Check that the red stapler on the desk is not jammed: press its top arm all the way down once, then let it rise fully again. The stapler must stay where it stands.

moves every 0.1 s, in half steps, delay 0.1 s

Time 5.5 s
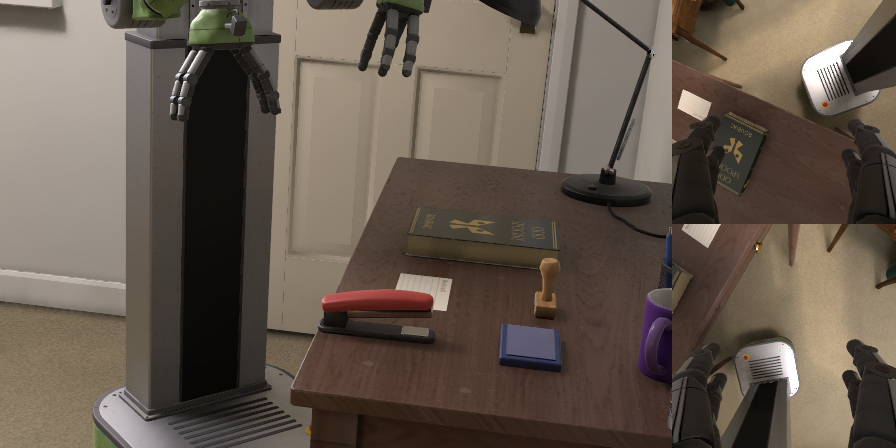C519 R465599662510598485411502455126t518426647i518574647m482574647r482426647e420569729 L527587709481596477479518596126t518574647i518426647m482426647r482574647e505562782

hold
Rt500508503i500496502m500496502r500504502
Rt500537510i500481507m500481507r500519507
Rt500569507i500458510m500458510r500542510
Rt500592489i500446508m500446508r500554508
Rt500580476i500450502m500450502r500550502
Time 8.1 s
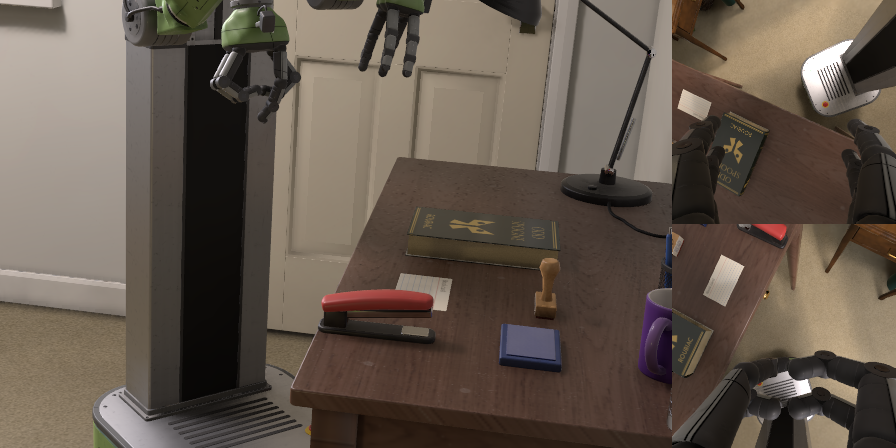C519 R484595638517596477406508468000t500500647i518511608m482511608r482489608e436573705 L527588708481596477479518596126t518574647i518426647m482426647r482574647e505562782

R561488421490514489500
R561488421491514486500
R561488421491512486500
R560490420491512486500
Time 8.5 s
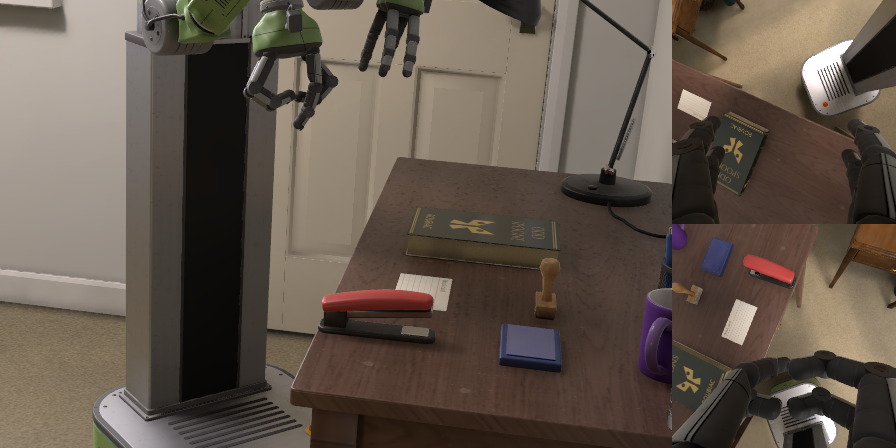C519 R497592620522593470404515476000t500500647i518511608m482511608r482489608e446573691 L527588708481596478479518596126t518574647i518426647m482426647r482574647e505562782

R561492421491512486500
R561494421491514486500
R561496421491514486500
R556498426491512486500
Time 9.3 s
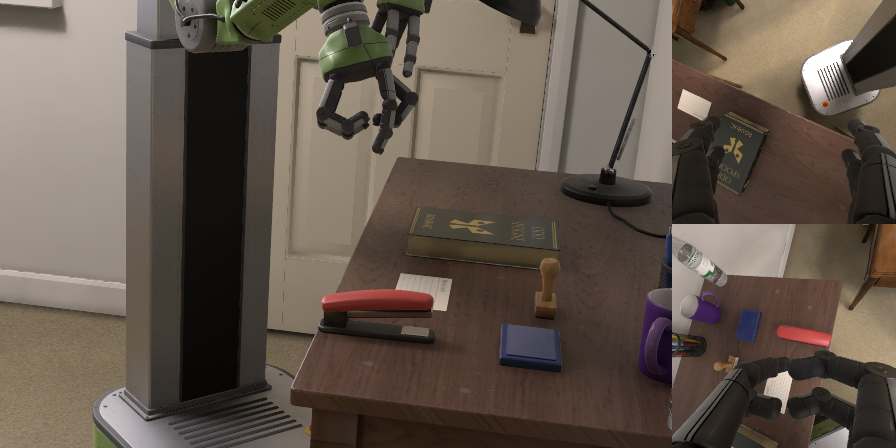C519 R522591588530586458405529491000t500500647i518511608m482511608r482489608e461566672 L527588708481596478479518596126t518574647i518426647m482426647r482574647e505562782

R506500493
hold
hold
hold
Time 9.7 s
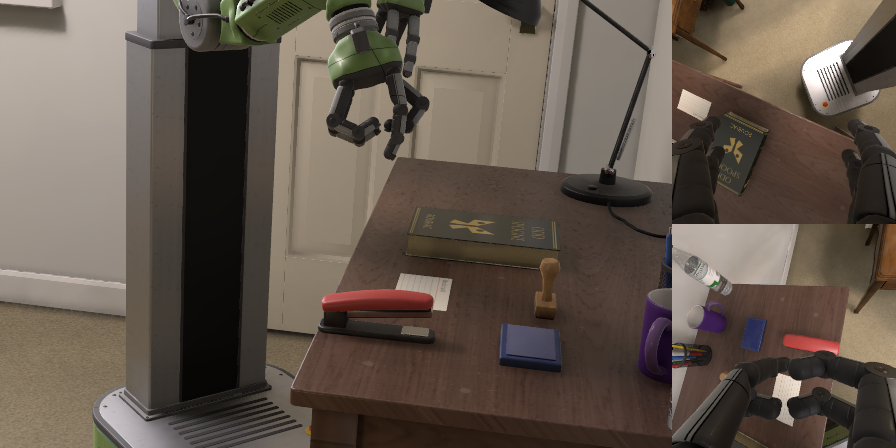C519 R523592586531584456405531491000t500500647i518511608m482511608r482489608e461566671 L527588708481596478479518596126t518574647i518426647m482426647r482574647e505562782

hold
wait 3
R497500503 L499500503
R497508503e501512497 L499510503e500510500
R498524501e501528497 L499524503e502526499
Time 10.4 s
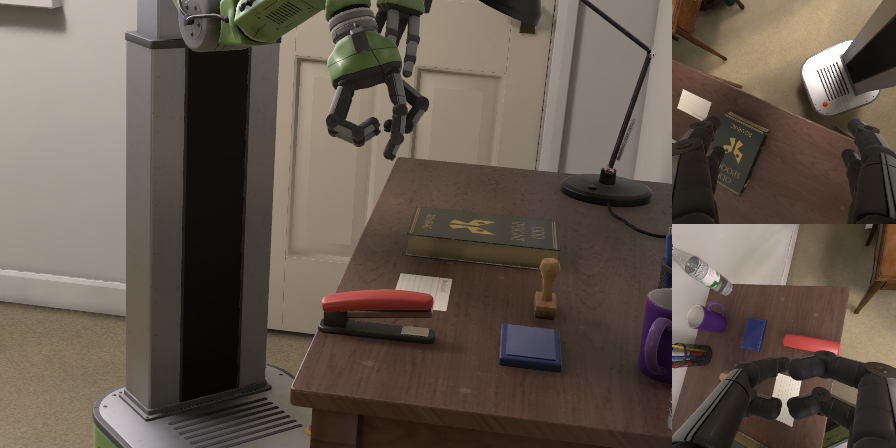C519 R523592586532584456405531491000t500500647i518511608m482511608r482489608e461567672 L527588708481596478479518596126t518574647i518426647m482426647r482574647e504563782

R500540500e501540497 L498540501e502542499
R500550500e500546500 L498550501e500550500
R499554503e498548501 L498556501e500554500
R499550503e500548500 L499550503e500550500
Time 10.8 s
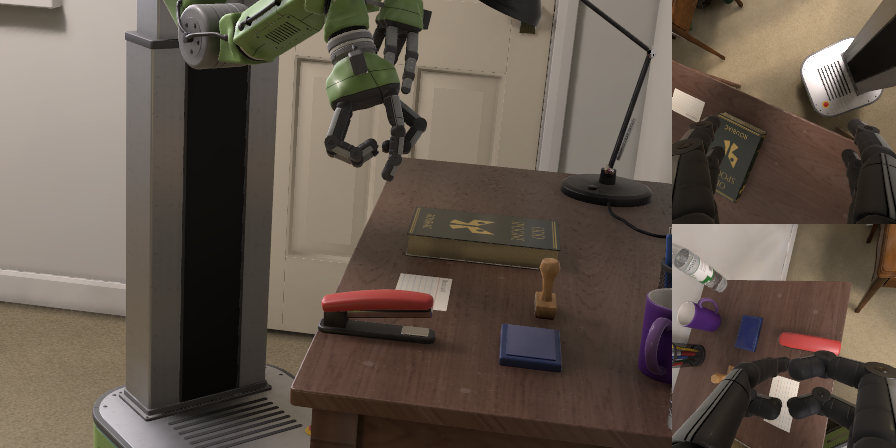C519 R523602586531584456405531491000t500500647i518511608m482511608r482489608e460577672 L527598708481596478479518596126t518574647i518426647m482426647r482574647e504574782

R499544503e502546499 L499544503e500546500
R498536501e501542497 L499538503e501540497
R498524501e503534497 L498526501e501530497
R498508501
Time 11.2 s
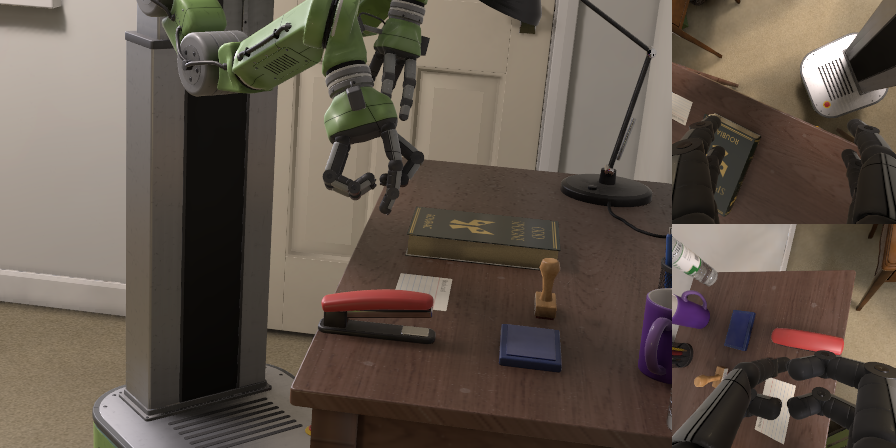C519 R523611586531584456405531491000t500500647i518511608m482511608r482489608e461586672 L527607709481596478479518596126t518574647i518426647m482426647r482574647e505582782

hold
R499498503
hold
hold
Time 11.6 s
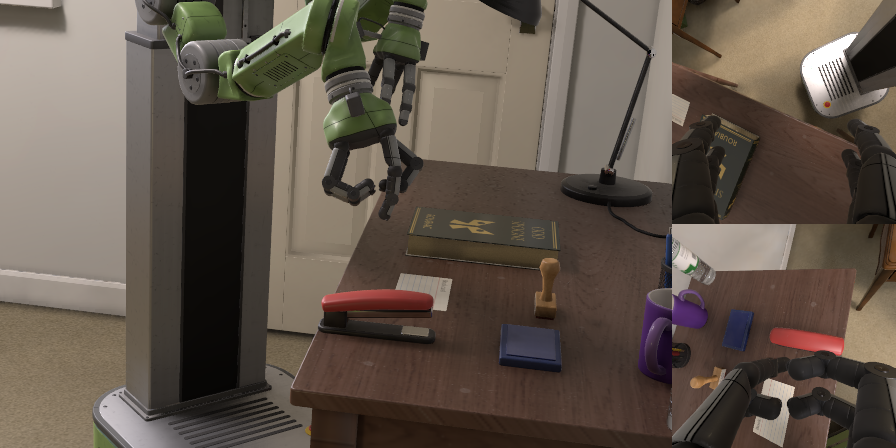C519 R523612586531584456405531491000t500500647i518511608m482511608r482489608e461587672 L527607708481596478479518596126t518574647i518426647m482426647r482574647e505582782

R510508489
R522518477
R530530469
R532540465
